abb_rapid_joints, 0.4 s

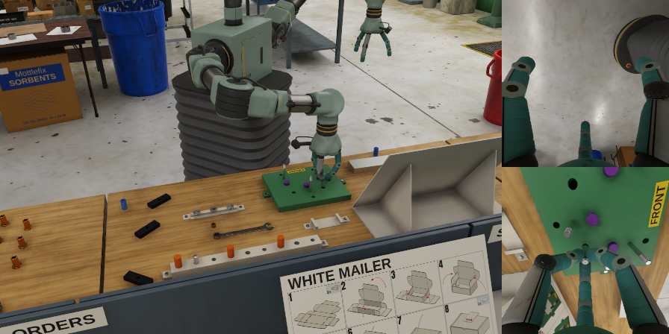R joints 96 45 -106 104 -116 93 115, 491 -238 64, 0 0 -100, -10 99 0, 6, tips 0 -10 146, 9 5 146, -11 6 146. L joints -10 120 5 106 -89 92 -100, 375 476 234, 0 0 -100, 0 -100 0, 142, tips 0 82 147, 71 -41 147, -71 -41 147. Torso joints 368. Base. Camera 916 -1309 788, -46 72 -52, 85 52 -3
T_ROB_R: MoveAbsJ [95.8,44.7,-106.0,103.5,-116.3,92.6,114.7], vmax, fine, tool0;
T_ROB_R: g_MoveTo 5.5;
T_ROB_R: Set_thumb [0.0,-10.4,145.9];
T_ROB_R: Set_index [8.6,4.5,146.3];
T_ROB_R: Set_middle [-10.8,5.7,146.5];
T_ROB_L: MoveAbsJ [-9.6,120.5,5.1,106.2,-89.4,91.7,-100.3], vmax, fine, tool0;
T_ROB_L: g_MoveTo 142.1;
T_ROB_L: Set_thumb [0.0,82.0,146.6];
T_ROB_L: Set_index [71.1,-41.0,146.5];
T_ROB_L: Set_middle [-71.1,-41.0,146.5];
Set_torso [367.7];
Set_base [0.0,0.0,0.0];

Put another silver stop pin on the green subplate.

T_ROB_R: MoveAbsJ [94.1,44.5,-106.1,103.1,-117.2,91.3,115.4], vmax, fine, tool0;
T_ROB_R: g_MoveTo 9.8;
T_ROB_R: Set_thumb [0.0,7.0,136.0];
T_ROB_R: Set_index [-13.8,-7.8,129.5];
T_ROB_R: Set_middle [13.1,-7.4,129.5];
Set_base [-0.1,0.1,0.0];
